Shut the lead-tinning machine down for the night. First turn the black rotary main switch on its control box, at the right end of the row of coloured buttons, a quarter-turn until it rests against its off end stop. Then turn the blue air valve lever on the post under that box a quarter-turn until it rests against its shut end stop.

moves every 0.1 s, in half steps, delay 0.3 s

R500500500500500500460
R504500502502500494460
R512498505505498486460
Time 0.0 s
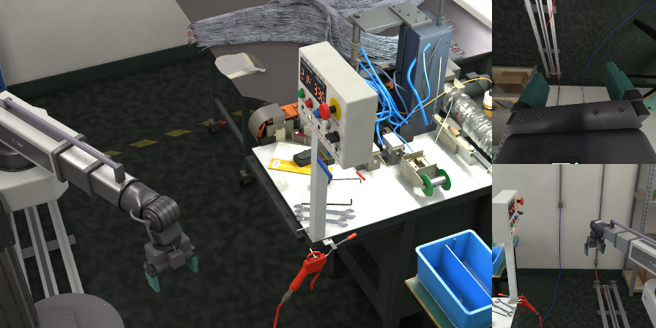C540 R444837547505599490582502558094e423789568

R525496512508498475500
R537492518510498467460
R548488523514502463460
R552484525518510463464
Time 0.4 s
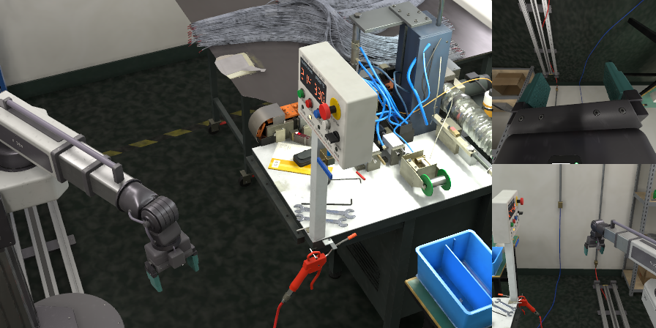C540 R446837548513599493581493558083e421789568

R550482523522518467500
R548482523524524470500
R543482521525528476500
R541482519525532480500
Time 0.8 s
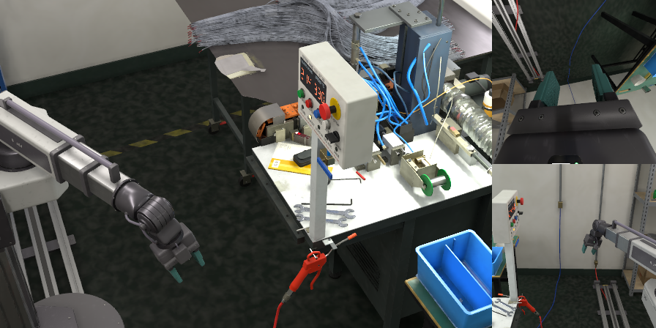C540 R456834552535594502580469551047e420789568

R537482518527532482500
R537482518527532482500
R537480520529530484500
R539480519529530484500
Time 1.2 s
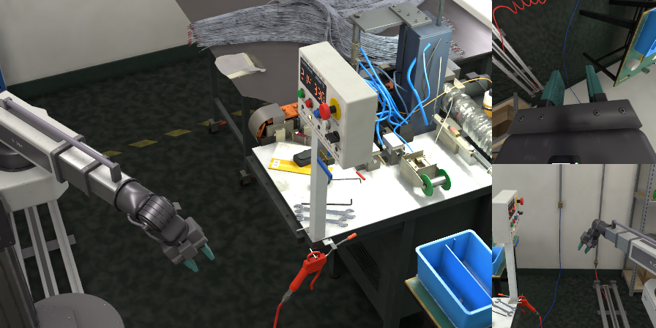C540 R463831555548588507582453532038e421789568

R539480519531530486500
R541480519531528488500
R541482519531528490500
R543486521530530494500
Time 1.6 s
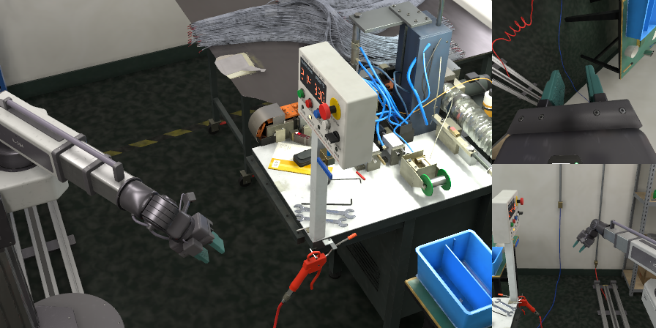C540 R471827559560579513580440501038e423789569

R543488521530530496500
R543490521532530500500
R543490521534530500500
R543492521532530502500
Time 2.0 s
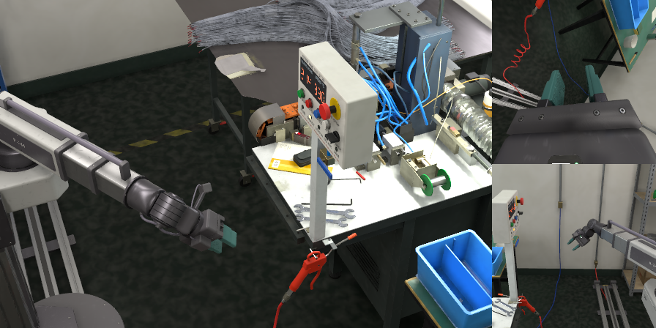C540 R478825563565574516575438477038e426789570

R543492521532528502500
R544492523532528502500
R543492521532528502500
R543492521534528502500
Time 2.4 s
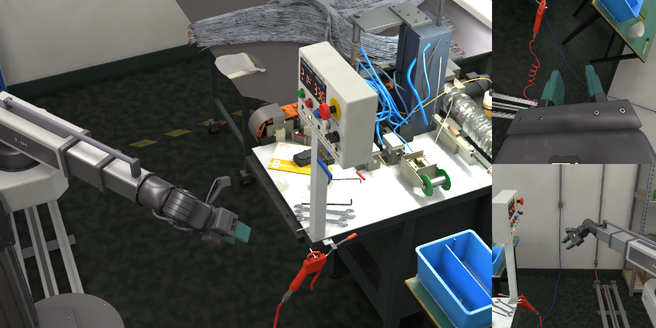C540 R486823567568571518568447450038e432789572

R543492521534528504500
R541492519534528504500
R541490521534528502500
R539490521534526502500
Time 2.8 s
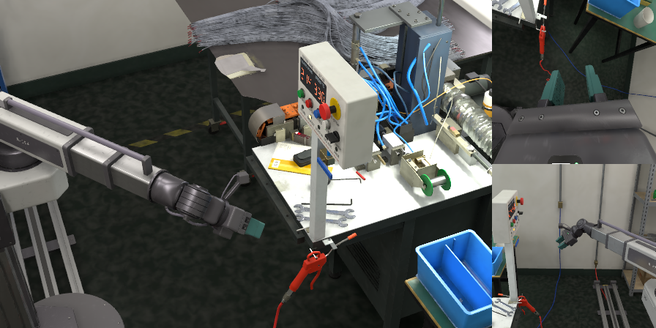C540 R496821572571567521556464425038e440789575

R539488519534526502500
R537486518536524500500
R537484518538524498500
R535480518538522498500
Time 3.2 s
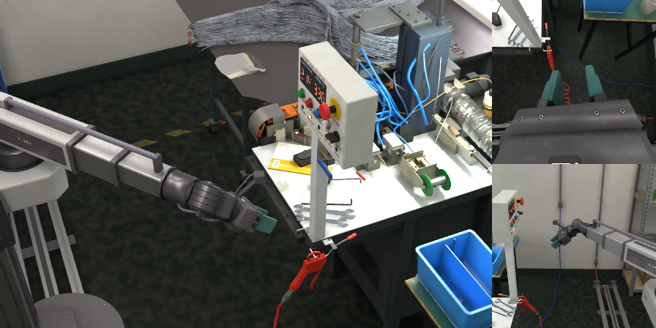C540 R504819575574564522541484410038e446789577

R535478518538522498500
R533476516538520496500
R531476516538520496500
R529476514540520495500
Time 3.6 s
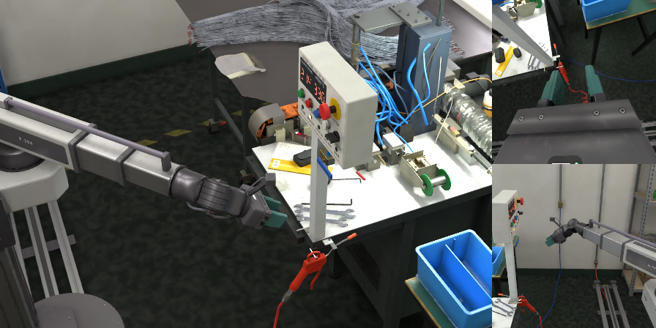C540 R511816579578557526526507404038e451788579

R527476514540518495500
R527474512540518495500
R525474512540516495500
R523472511542516495500
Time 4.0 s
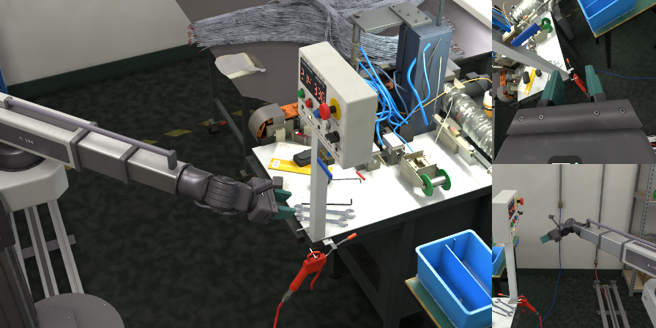C540 R517812582583548529514532406038e454788580

R521472511542514495500
R519472509542512495500
R517472509542512497500
R514472507542512497500
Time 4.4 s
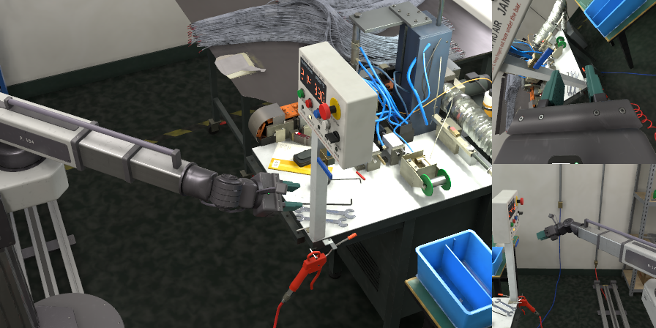C540 R521807584587539531506553415038e456788580

R512472507542510497500
R510472505542508497500
R508472505544508497500
R506472504544506497500
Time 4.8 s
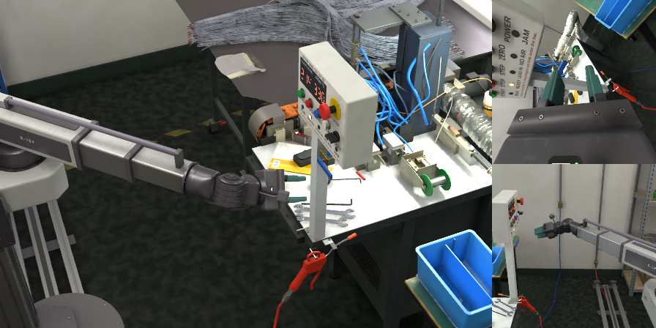C540 R524801586590527533501577436038e458788581

R504470502544506497500
R502470500544504497500
R500472500544504497500
R500472500544502499500
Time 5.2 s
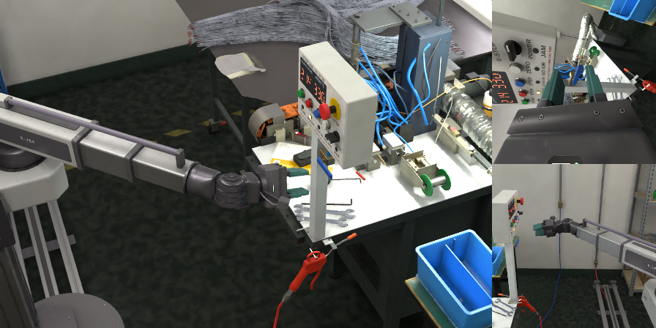C540 R525796586592516535499592461038e458788580

R500474500538502500500
R500476500532502500500
R500482500524500498500
R500490500514500499500
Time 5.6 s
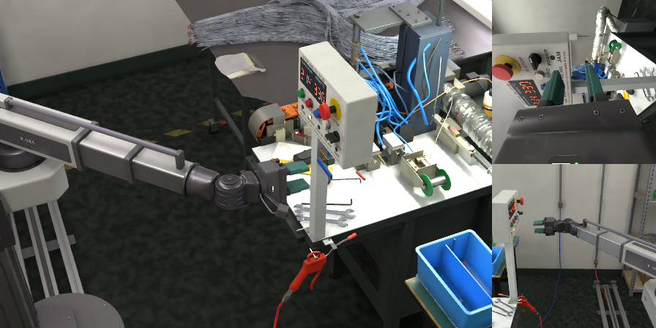C540 R525792586593506536500599485038e458789580

R502496500506500500500
hold
hold
hold
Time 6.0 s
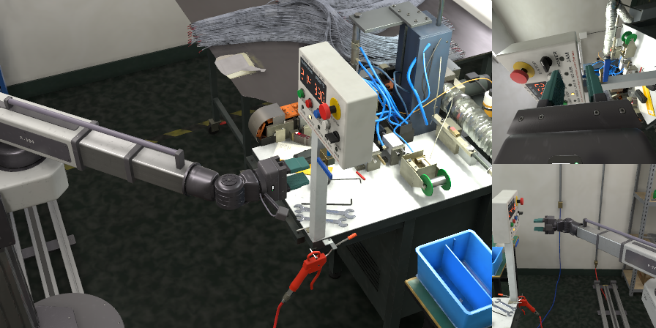C540 R525789586593501536499600500038e458788580

hold
R500490500e500490500
R500472500e500474500
R500452500e500456500
R498442500e500450500
R500438500e500448500
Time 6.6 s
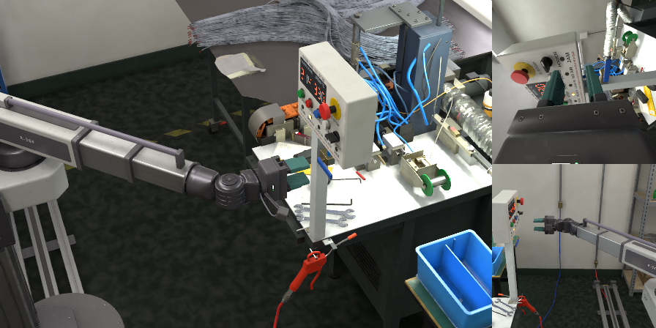C540 R526788586593501536500600500038e458788580

R500440500e500448500
R500450500e500450500
R500466500e500462500
R500484500
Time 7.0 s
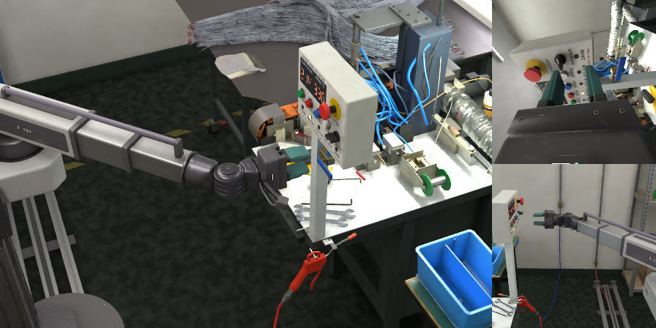C540 R525777586593499536501600500038e458776580

R500498500500500500500
hold
hold
hold
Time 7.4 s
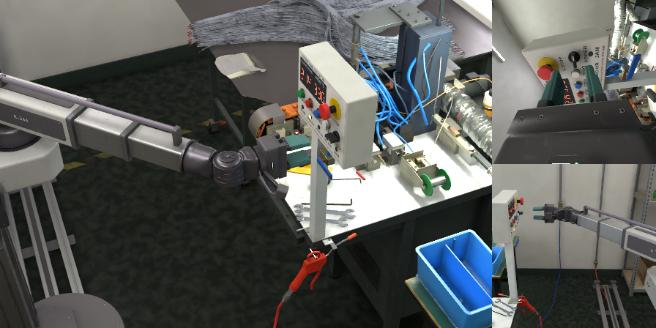C540 R525771586593501536500600500038e458771580

R517498511
R535498522502500500500
R556498534502498500500
R564498536502498500500
R560498532
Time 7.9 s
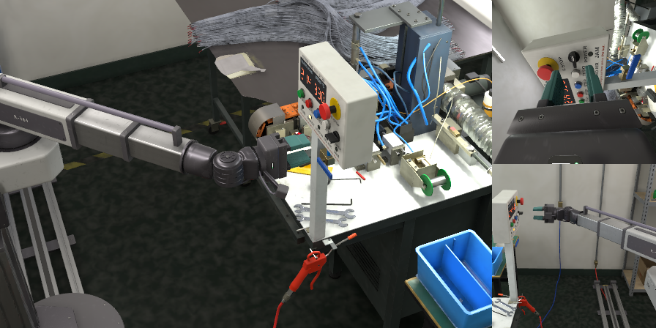C540 R527771587593500536500600500038e461771582

R548498523502500500486
R531498514
R516500505
R506500502
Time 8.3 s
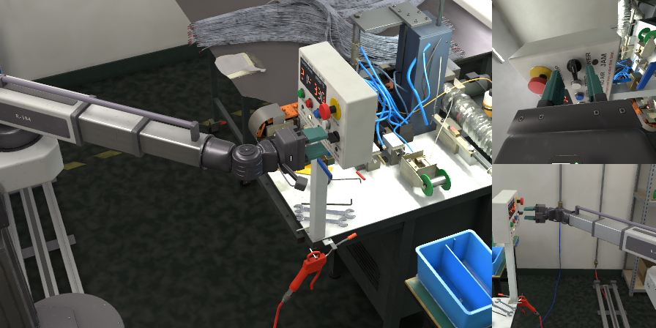C540 R539771594593500537500600501038e471771586

hold
R500500500500500498475
R500500500
hold
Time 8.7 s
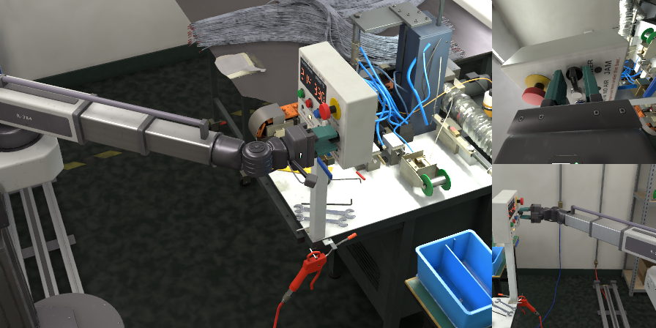C540 R542771595593499537500600502025e473771586

hold
hold
hold
R500498500477500491500
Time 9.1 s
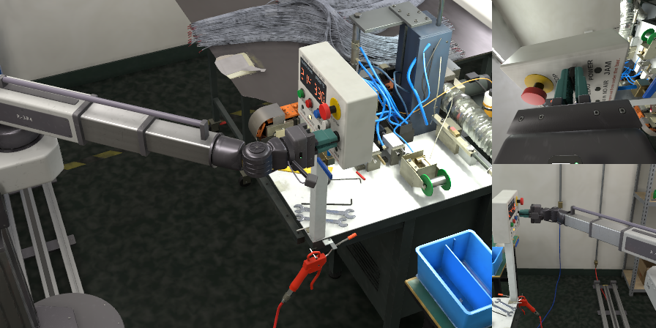C540 R542771595593499537501600501008e474772586

R500498500453500481500
R500498500422500467500
R500498500401500460500
R500498500389500455500
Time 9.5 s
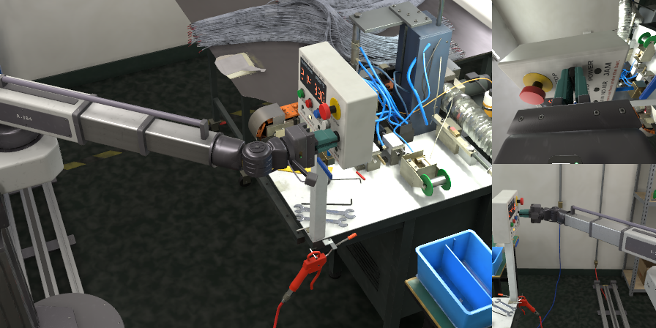C540 R542771595593500537506599487008e473771586

R500498500389502453500
R500498500395502457500
R500498500403500460500
R500498500422500467500
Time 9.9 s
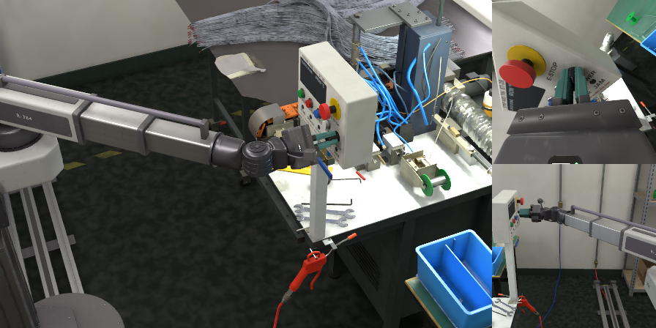C540 R542771595593500537526571435008e473771586

R500498500438500474500
R500498500459500483500
R500498500475500488500
R500498500488500493500
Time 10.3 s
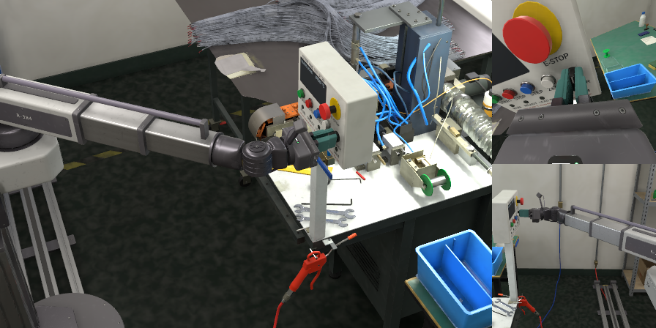C540 R542771595593500537537514408008e474771586

hold
hold
hold
R500498500496500496518
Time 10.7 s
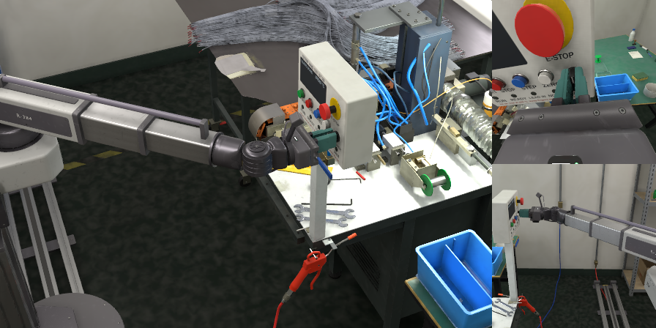C540 R542771595593500537537499407008e473771586

hold
hold
hold
hold
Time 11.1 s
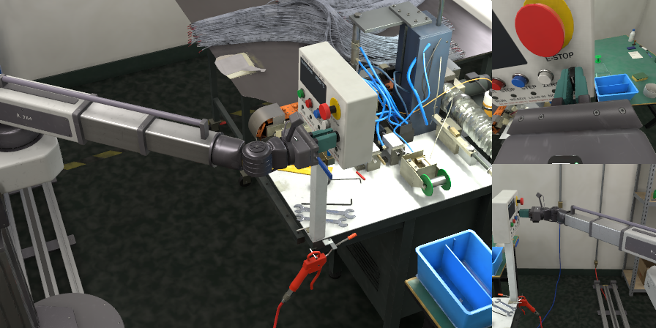C540 R542771595593500537537499407008e473771586

hold
hold
hold
R490500497502500500500
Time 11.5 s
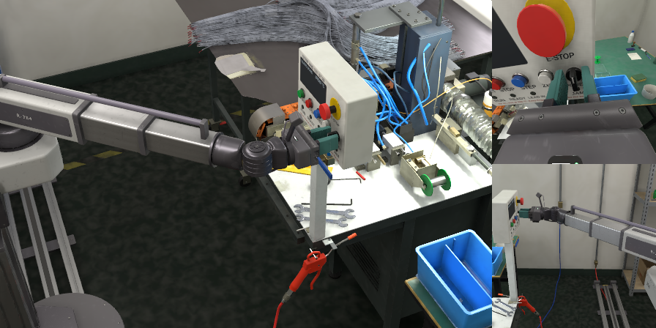C540 R542771595593499537537497407026e473771586

R471500490506500502500
R451502487514500505512
R438502496525500510500
R439502514535500514500
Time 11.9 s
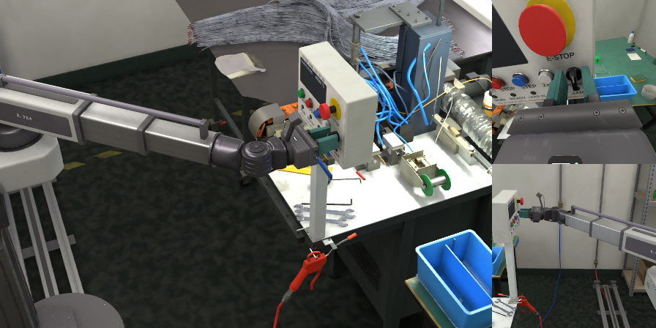C540 R540771594593499537537498407026e471771586

R446500538537500516500
R461500547539500515500
R475500544537500518500
R486500529552498523500
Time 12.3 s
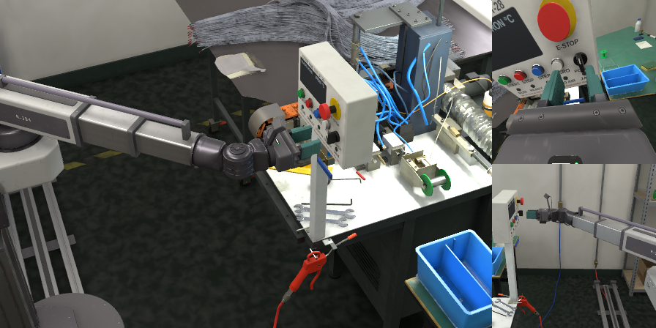C540 R528771596593499537536520409038e460772588

R495500512578498531500
R498500504601500539500
R500502500613500545500
R500500500607500543500
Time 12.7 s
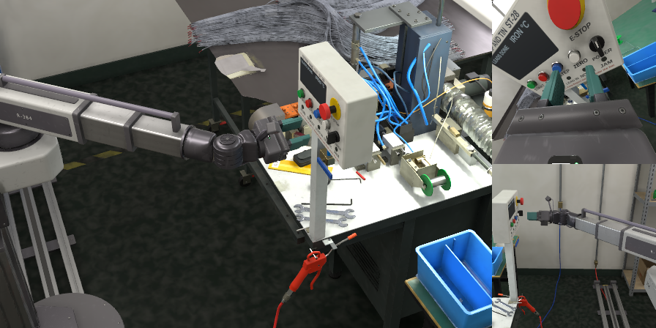C540 R525771602593500537532548418038e457771594

R500500500597500538500
R500500500576500529500
R500500500551500519500
R500500500529500510500
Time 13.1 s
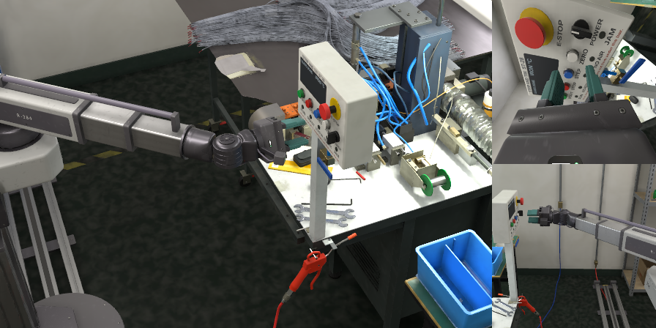C540 R525771602593500537508597478038e456771594

hold
hold
hold
R500504500
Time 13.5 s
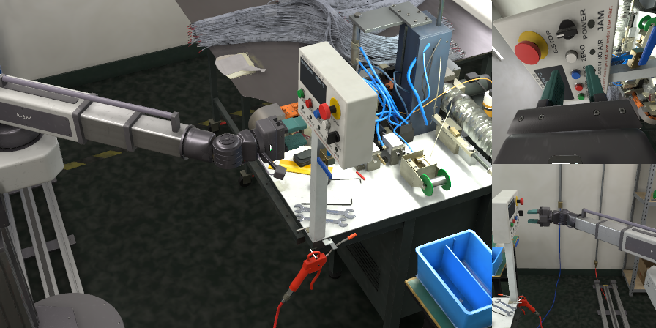C540 R525771602593500537499600503038e456771594

R500514500e500514500
R500528500e500528500
R500540500e500540500
R500554500e500546500
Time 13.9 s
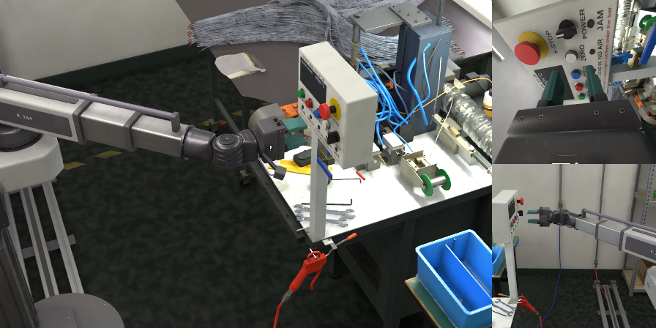C540 R525772602593500537499600502038e456772594

R500564500e500550500
R500564500e500550500
R500558500e500550500
R500558500e500550500
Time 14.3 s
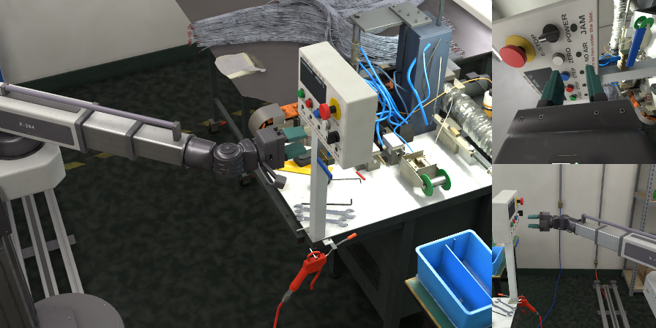C540 R525780603593500537499600502038e456778594

R500556500e500550500
R500556500e500550500
R500554500e500550500
R500556500e500550500
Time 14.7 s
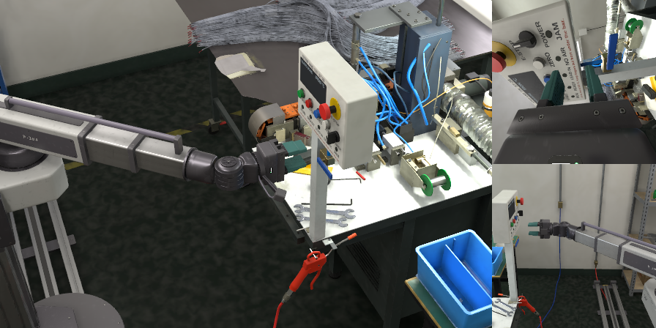C540 R525792602593502537498600502038e456791594

R500558500e500550500
R500556500e500550500
R500548500e500550500
R500536500e500542500
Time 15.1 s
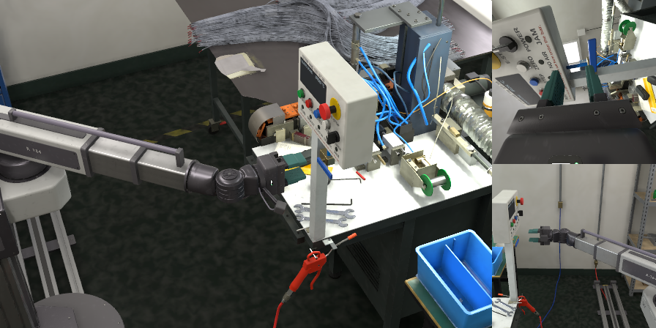C540 R525800602593501537498600502038e456798594

R500520500502500498500
hold
hold
hold
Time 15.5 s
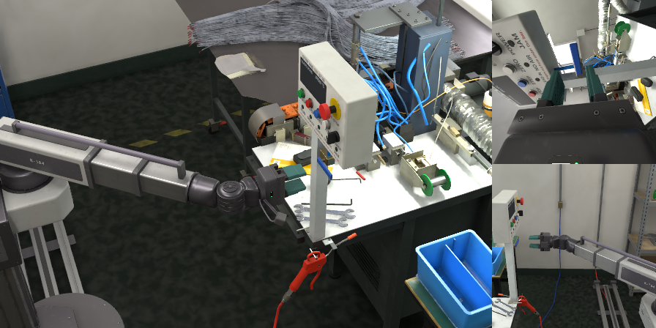C540 R525809602593500537499600502038e456809594

hold
R520500505500508500500
R541500511498516498500
R565500520498526498500
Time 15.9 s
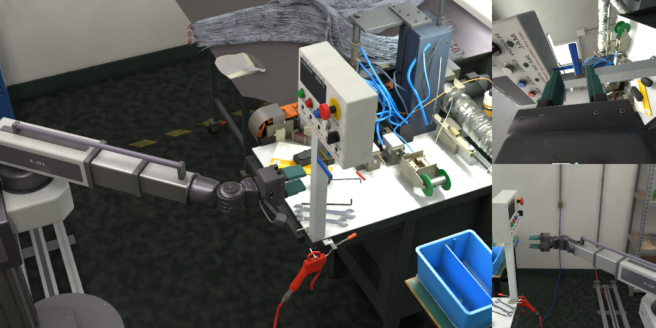C540 R525809602593500537499600503038e456809594

R574500521498530498500
R567500520498528500500
R551502517498522500492
R531500510498514500500
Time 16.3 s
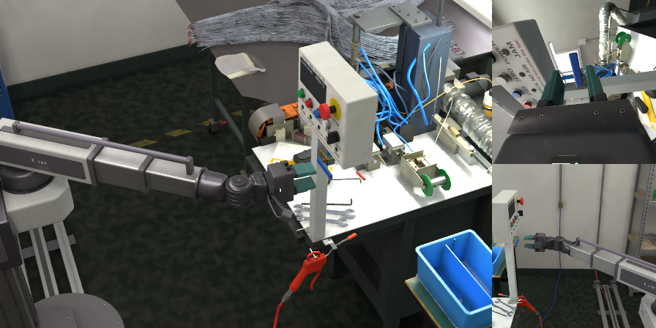C540 R535808605597500523500600502038e464809602

R516500505500508500500
R508500501500504500500
hold
hold
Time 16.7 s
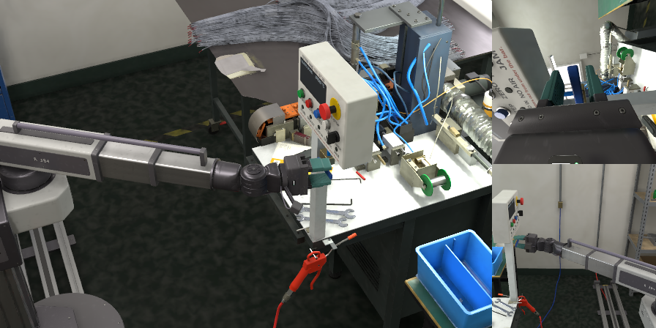C540 R543809608599500513500600501038e470809608

R500500500500500500470
hold
hold
hold
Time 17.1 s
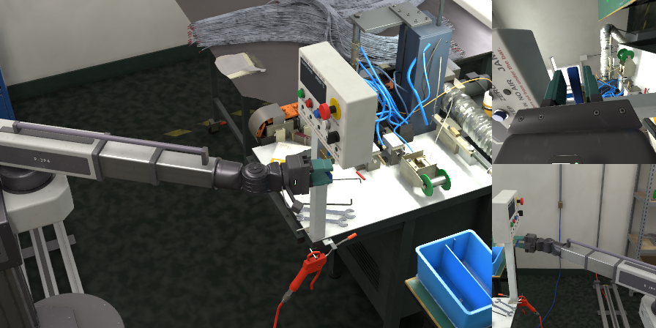C540 R543809608599500512500600501021e471809608

hold
hold
R500500500510500503500
R500506500522500507500
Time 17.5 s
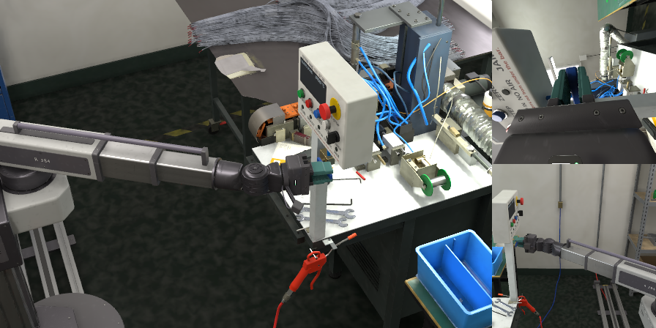C540 R543809608599500512500600500016e470809608

R498512502537500512500
R498516502545500515500
R498518504549500517500
R496518506549500517500
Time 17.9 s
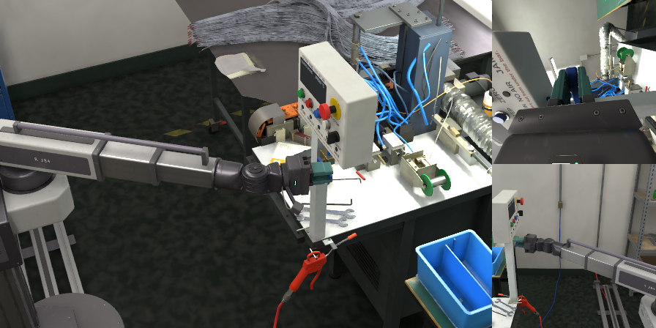C540 R543810608599502512497600506016e470809608

R497518508549500519500
R497518508549500519500
R495516510547500517500
R495516510547500517500
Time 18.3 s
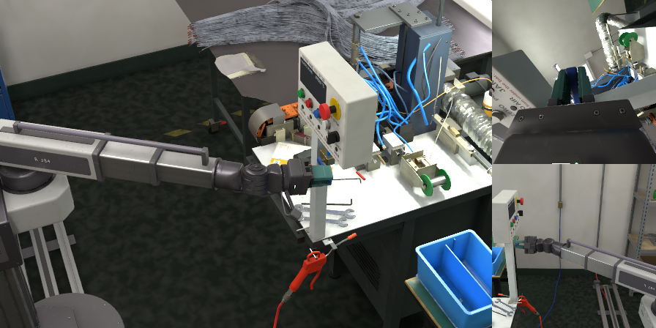C540 R543813608599509514487594532016e470809608

R495514512547500517500
R495514514547500517500
R493512514547500517500
R493510516547500517500
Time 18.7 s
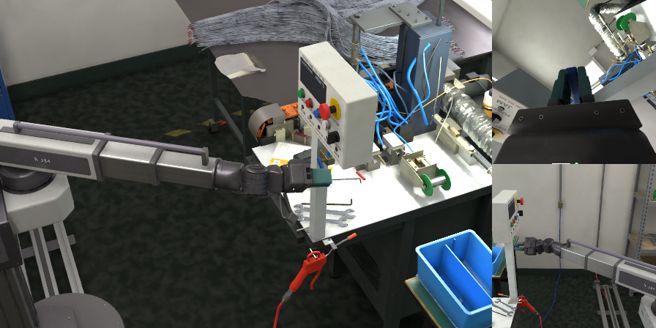C540 R542816610597516517477579557016e470809608

R493510516547500517500
R493508516545500517500
R493506518545500515500
R493504518545500515500
